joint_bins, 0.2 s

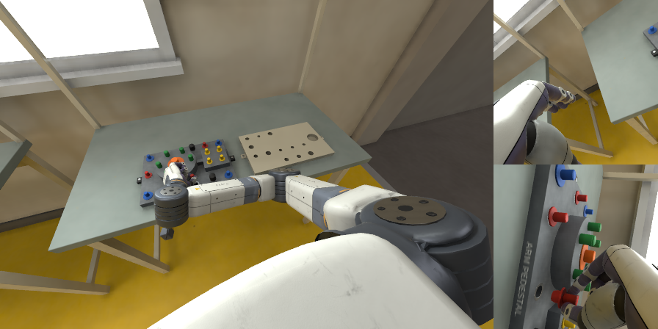R joints 45 12 -72 114 -13 -108 12, 508 -28 68, 44 -64 -63, 82 57 0, 2, tips 16 34 124, 16 58 126, 6 44 68, -10 42 60, -21 41 55. L joints -7 83 53 127 91 -100 32, 373 399 325, 0 0 -100, -100 0 0, 96, tips 15 12 123, 21 -106 124, 4 -106 125, -13 -107 122, -28 -104 102. Torso joints 687. Base. Head -28 50. Camera 118 -36 542, 56 -30 -77, -47 -88 0

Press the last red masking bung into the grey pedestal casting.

128 128 128 128 128 128 128 0 128 128 128 128 128 128 128 128 128 128 128 128 128 128 128 128 128 128 128 128 128 128 255 128 128 128 128 128 128 128 128 128 128 128 128 128 128 128 128 128 128 128 128 128
